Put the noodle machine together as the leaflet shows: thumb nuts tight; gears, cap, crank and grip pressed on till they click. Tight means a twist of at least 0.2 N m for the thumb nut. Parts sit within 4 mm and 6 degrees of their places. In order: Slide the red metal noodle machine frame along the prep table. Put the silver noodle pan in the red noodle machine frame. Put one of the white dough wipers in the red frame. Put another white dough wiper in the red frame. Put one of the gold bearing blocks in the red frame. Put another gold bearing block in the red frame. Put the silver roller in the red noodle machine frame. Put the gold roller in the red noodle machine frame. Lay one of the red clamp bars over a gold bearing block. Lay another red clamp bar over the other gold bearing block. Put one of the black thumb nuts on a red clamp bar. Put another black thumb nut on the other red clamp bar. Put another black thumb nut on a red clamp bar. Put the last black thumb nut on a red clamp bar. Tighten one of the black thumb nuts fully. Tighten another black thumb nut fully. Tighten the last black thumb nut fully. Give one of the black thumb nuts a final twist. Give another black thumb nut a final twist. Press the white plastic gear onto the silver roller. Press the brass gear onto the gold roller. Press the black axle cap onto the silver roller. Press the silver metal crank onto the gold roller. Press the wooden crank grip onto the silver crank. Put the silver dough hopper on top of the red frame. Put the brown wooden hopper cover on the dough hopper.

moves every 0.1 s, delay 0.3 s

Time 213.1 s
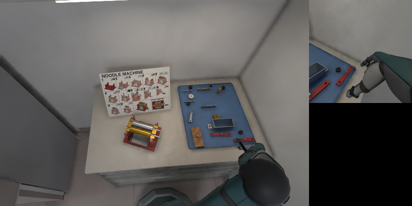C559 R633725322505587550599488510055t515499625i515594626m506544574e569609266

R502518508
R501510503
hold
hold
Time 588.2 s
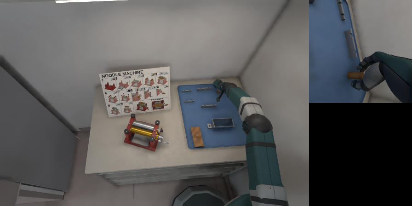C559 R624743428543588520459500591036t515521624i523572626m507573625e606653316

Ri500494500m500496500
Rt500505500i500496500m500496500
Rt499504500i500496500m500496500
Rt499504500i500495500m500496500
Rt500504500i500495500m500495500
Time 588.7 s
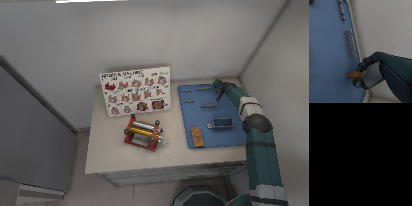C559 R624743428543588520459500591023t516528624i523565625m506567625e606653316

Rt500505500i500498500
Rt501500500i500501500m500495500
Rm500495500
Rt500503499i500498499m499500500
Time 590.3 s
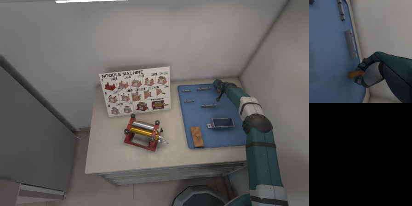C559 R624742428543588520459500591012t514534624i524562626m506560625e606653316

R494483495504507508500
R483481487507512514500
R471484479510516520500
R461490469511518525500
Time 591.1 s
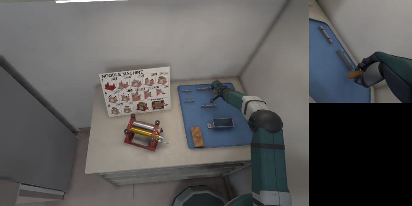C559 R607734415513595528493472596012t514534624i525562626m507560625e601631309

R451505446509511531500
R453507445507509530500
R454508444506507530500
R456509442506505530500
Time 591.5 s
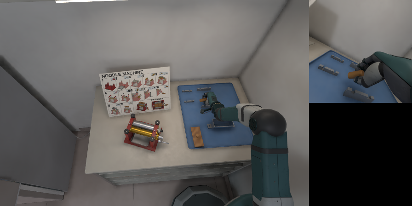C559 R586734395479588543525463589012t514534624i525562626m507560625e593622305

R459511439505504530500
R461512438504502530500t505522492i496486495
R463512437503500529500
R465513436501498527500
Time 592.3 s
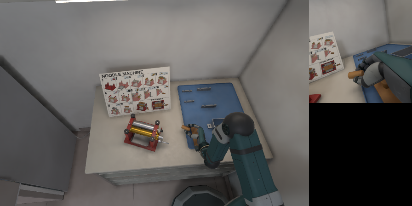C559 R554740345427544553554489584012t515534624i523562626m507559624e573636309

R475507470500491500500
R477504485500493500500
R480502497500495500500
R487501501500497500500
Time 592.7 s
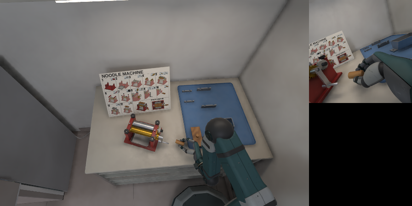C559 R543743327419539543544492590012t515534624i523562626m507559624e562645308

hold
R499500500
hold
R500500500502500501500
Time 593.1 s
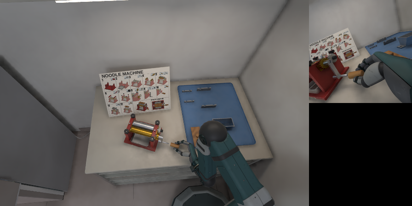C559 R538743326417540539539492592012t515534624i523562626m507559624e558645306

R500501500510499502500
R500502500518499502500
R500502500514499502500
hold
hold
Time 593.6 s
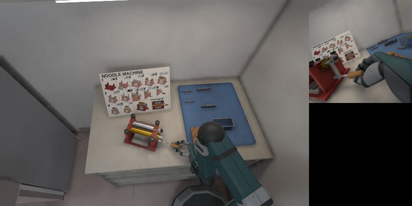C559 R538743326416531544539478590012t516534624i523562626m507559624e557652308

R500499500501500500500
hold
R500500500t502522491m499493497
hold
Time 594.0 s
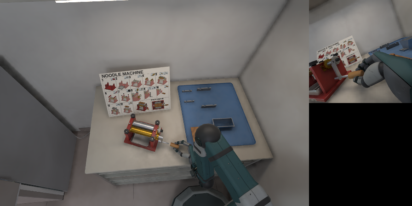C559 R538743326415529545539476589012t516534624i523562626m507559624e557656308

R497500501498499501500
R494500502497499501500
R492500503496499501500
R493500503497499501500
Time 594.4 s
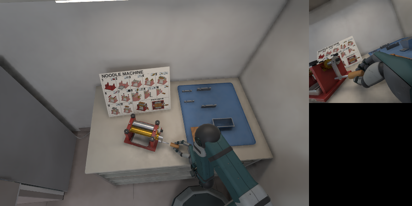C559 R537743326415529544539477589012t514534624i523562626m506559624e557655308

R495500502498499501500
hold
hold
hold
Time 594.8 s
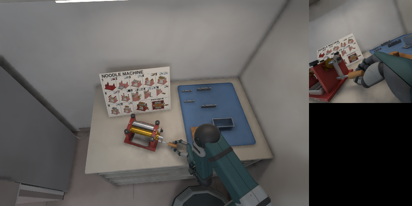C559 R535743327414530542538481591012t514534624i523562626m506559624e556653307

R498500501499500500500
R495500502498499501500
R494500502497499501500
R494500502497499501500
hold
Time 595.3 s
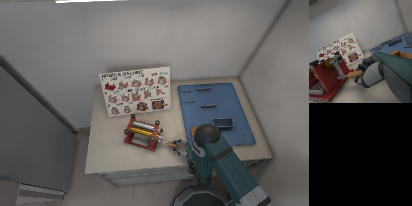C559 R533743328413530540537484591012t514534624i523562626m506559624e555652307

Rt502516495i499488496m500495498
Rt501506499i500496499m500498500
Rt500499500i500501500m500501500
Rt500497500i499504500m500503500
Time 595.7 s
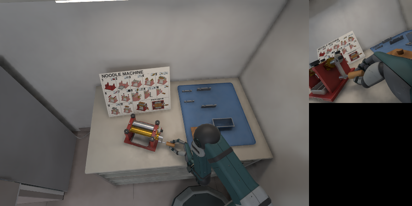C559 R532743328413530539537486592012t514534624i524562626m506559625e554651306

Rt500496500i499505500m500505500
Rt501492500i500508500m500509500
Ri500505500m500507500
Rt501496500i501502500
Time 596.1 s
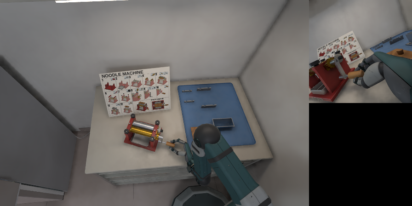C559 R532743328413530539537486592018t514530624i523566626m506562625e554651306

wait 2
R501499500
R508498498500502500500
R515497497500503499500
R520497495501504499500
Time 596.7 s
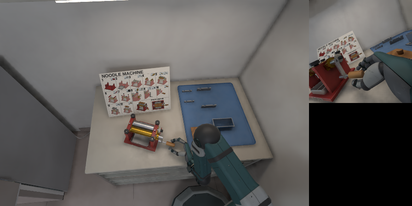C559 R532743328413530539537486592030t515524624i524570626m506569625e554651306

R519499492501503499500
R510505486500501500500
R500510482500498501500
R496509487
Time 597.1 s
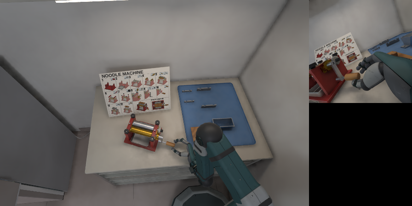C559 R538742327415531543540485590030t515524624i524570626m506569625e558652308

R496504495500499500500
R495500501499499500500
R492499502499498501500
R491500503
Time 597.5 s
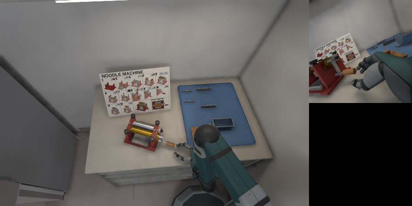C559 R539745321414530542539485591030t515524624i524570626m506569625e556657308

R491500503500498500500
R491500504500498500500
R490500504
R490500503500498501500
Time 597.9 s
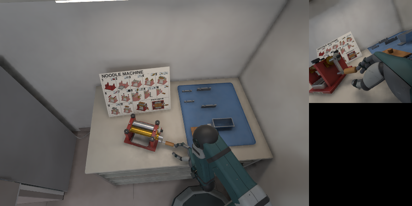C559 R535745322413530539537486592030t515524624i524570626m506569625e554655307

R491500503
R491500503499498500500
R490500504
R490500503500498500500i500501500
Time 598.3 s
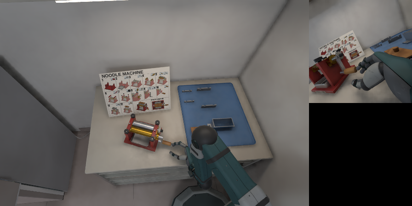C559 R532745323412529537535486593030t515524624i524570626m506569625e553654306

R492501502
R499501500500500499500i501501501
R506500499500501499500
R509495506501503499500i501501501
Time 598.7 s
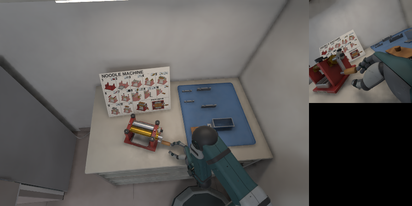C559 R531745324412529537535487593029t515524624i523568625m506569625e552654305

R507491514501503499500
R498492515500501499500
R489497511500499500500
R485499507500498500500
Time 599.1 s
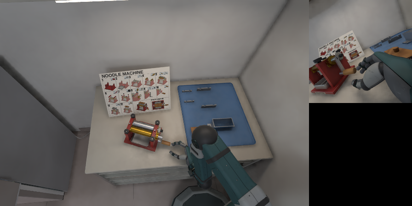C559 R534744325413530540537486592030t515524624i524570626m506569625e555652306

R486500505499498500500
R491500503499498500500
R495500501
R498500501
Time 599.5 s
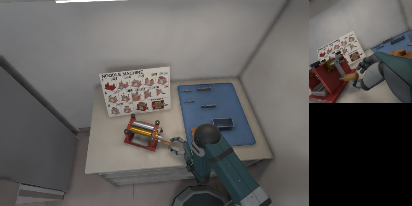C559 R529742330413530538536486592030t515524624i524570626m506569625e554649305

R499500500
hold
Rt500505500i500493500m500496501
hold
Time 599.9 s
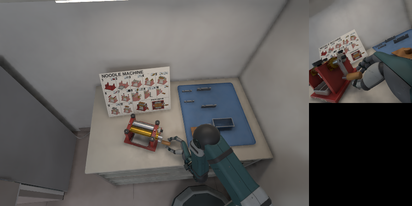C559 R527743330412530537535486593030t515524624i524570626m506569625e553648304

Rt500505500i500493499m500496500
Rt500505500i499493500m501494500
Ri500494500m501494500
Rt500499500i500499500m500495500
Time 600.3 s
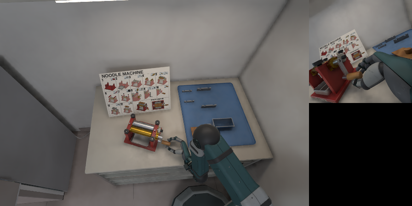C559 R527743330412530537534486593022t515528624i524564626m506566626e553648304

Rt500502499i500497499m500499499
Rt501511497i499493498m499496498
Rt502521494i498489497m499493497
Rt502525491i497487495m499489495
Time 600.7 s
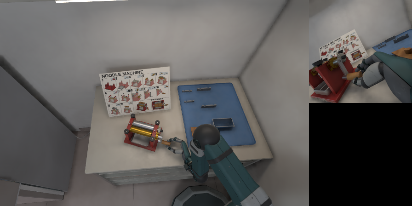C559 R527743330412530537534486593017t515529625i524560626m507561626e553648304

Ri497487495
Ri497486495m500489495
hold
R501500500
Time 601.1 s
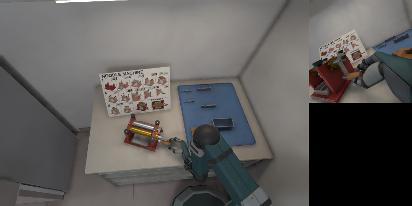C559 R527742330412530537534487593013t516532624i525559626m506561625e553648304

hold
R502500500
R504500499500501500500
R505500498
R504500498
hold
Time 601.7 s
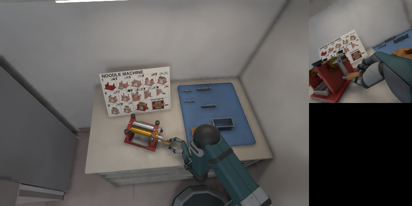C559 R528742330412530537535487593013t516532624i525559626m506561625e553648305

hold
Rt500512497i498493498m500494498
Rt500501500i500501500m500499500
Rt500498500i500502500m500502500
Rt500496499i500504499m500504499
Rt499492499i500510499m500508499
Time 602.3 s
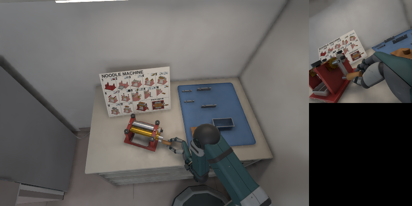C559 R529743330412530538535487593015t516531625i525561626m507562626e554648305

Ri499509499m500508499
Rt500497500i499505500m500504500
hold
R504500498500501500500
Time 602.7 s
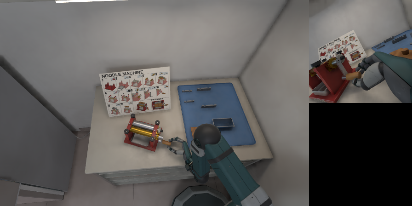C559 R529743330413530538536487592029t515524624i525569625m507569625e554649305

R513500495500502500500
R525499495500505500500
R534497500501508500500
R538494508501510500500
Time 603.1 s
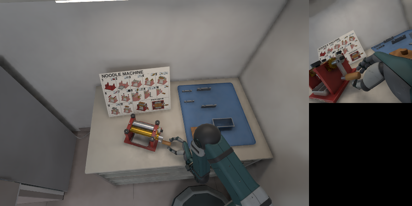C559 R531743329413530539537487592030t515524624i524569626m507569625e555649306

R540491516500511500500
R537490520500511500500
R532491519500510500500
R522494514500507500500
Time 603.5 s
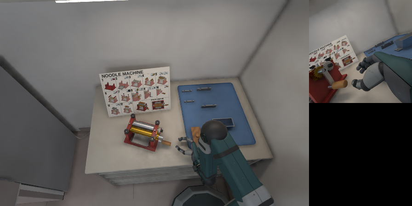C559 R546740332419530550548486586030t515524624i524569626m507569625e565649310

R511497507
hold
hold
hold
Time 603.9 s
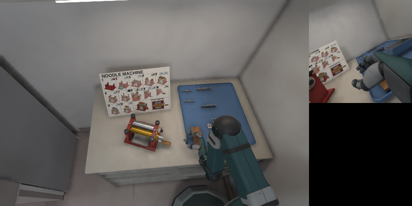C559 R556738338424530558557486581030t515524624i524569626m507569625e573645312

Rt500500501i500501501m500499500
Rt500492502i499510502m499492496
Rt499479502i496524501m498481479
Rt500469499i493531498m499476460
Rt500472497i493526496m501484458
Rm501494475
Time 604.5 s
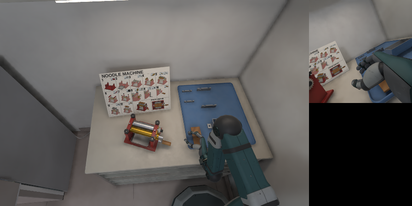C559 R556738338424530558557486581035t515520625i523575627m506564623e573645312

Rt500492498m501498491
Rm500500495
hold
hold
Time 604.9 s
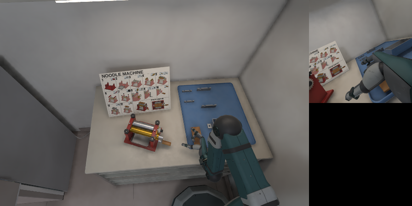C559 R556738338424530558557486581070t515489623i516606624m506543579e573645312

R506495506498500489500t500516502i499489502
R513490512495500478500
R522486516493500472500t500513501i500487501
R529484520491500471500t500503500i500496500
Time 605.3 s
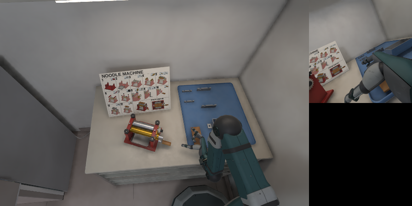C559 R557737339426535558556484581067t515491624i515603625m506544575e574642311

R535482523490500470500t500501500i500497500
R541481524488498469500t500502500
R545482524487497470500t500511500i500491501m500500498
R548484524486495471500t500502500i500498500m500500499
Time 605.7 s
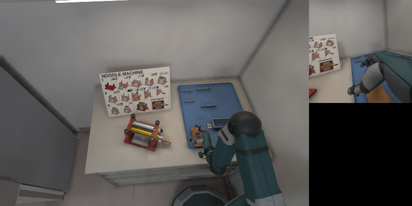C559 R568732347447567552547472584050t515503625i515592626m506544575e584619302

R550487521484494472500t501510500i501489500m500500498
R551489519483492474500t500495499i500503499m500500501
R551493516483490476500
R549498513483488478500
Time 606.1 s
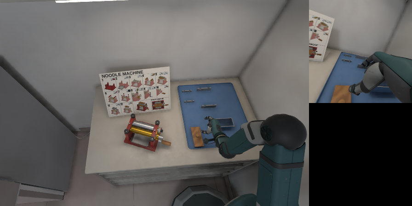C559 R586727355475589537531471591041t515509625i515587626m506544573e595603287

R542505510483487481500t500497500
R533512507485487485500
R520516503490490490500
R510517501495494494500
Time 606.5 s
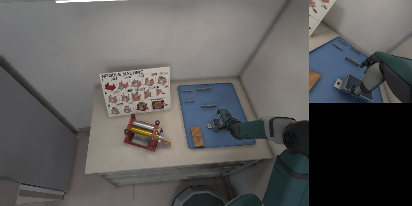C559 R606726361503599513510487599046t515505624i515589625m506544574e601600284

R504510500
hold
R501500500500500500500
hold
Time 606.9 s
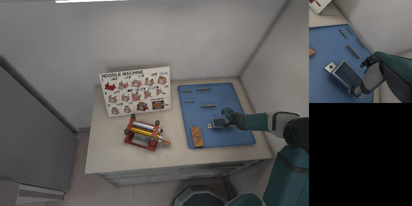C559 R614732362515599501496500600047t515504624i515589625m506544574e603604288

R500502500
R499511499
R499519500
R500522501
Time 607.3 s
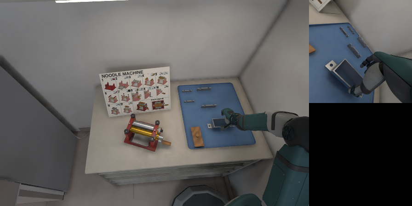C559 R614733362515599501496500600047t515504624i515589625m506544574e604604288

R501518500
R501510499
hold
R500501500
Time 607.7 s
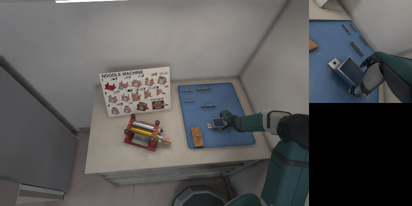C559 R614740362515599501496500600047t515504624i515589625m506544574e604609293

Rt500505500i500495500
hold
Rt500505500i500495500
Rt500504500i500495500
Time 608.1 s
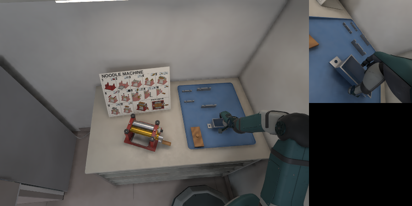C559 R614741362515599501496500600044t515507624i515587625m506544574e605610294

Rt500504500i500495500
Rt500504500i500495500
Rt500504500i500495500
Rt500504500i500495500
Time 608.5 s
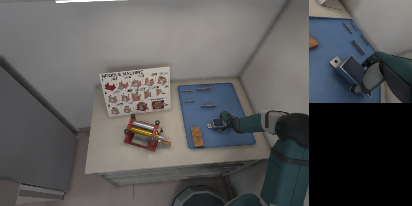C559 R614741362515599501496500600035t515512624i515581625m506544574e605610294

Ri500495500
hold
Rt501510499i501489499m500500498
R500500500499500500500t501518497i502483496m500500497
Rt501520497i502481496m500500497
Rt501521496i502480495m500500497
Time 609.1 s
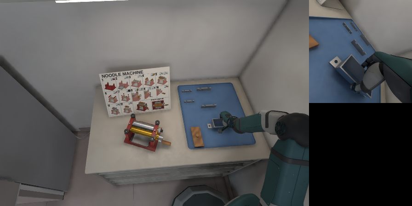C559 R614741362515599501496500600031t515514624i515577626m506544574e605610294

R500499500i502480496m500500497
Rt501521496m500500497
Rm500500497
hold
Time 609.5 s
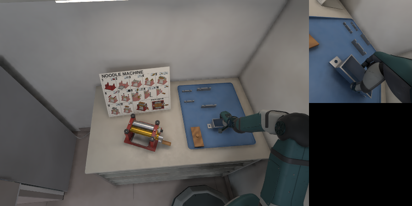C559 R614741362515599500496501600029t515515624i515575625m506544570e605610294

Rm500500497
R500498500
R501489500m500500497
R503477499
R510465498500502500500
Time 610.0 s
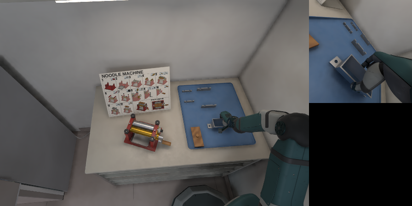C559 R614741362515599500496501600029t515516624i515576625m506544566e605610294

R518457496500504500500t501520496i502480495m500501499
R529450495500506500500
R538448492500508500500
R541451490500509500500
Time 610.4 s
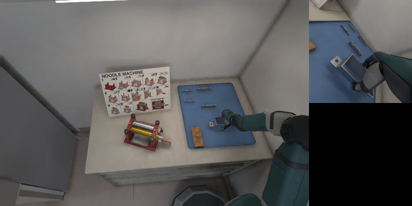C559 R618728361515599500499500600027t515517624i515574625m506544564e605602285

R539457489500509500500
R534465490500508500500
R528473491500506500500
R518485494
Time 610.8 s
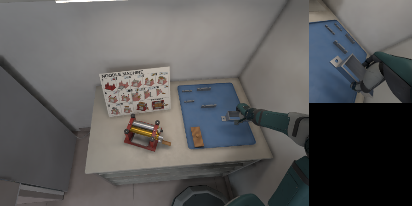C559 R631710358515599499510500600028t515517624i515574625m506545563e607593271

R508495497499501500500
hold
R501499500500500500500
hold
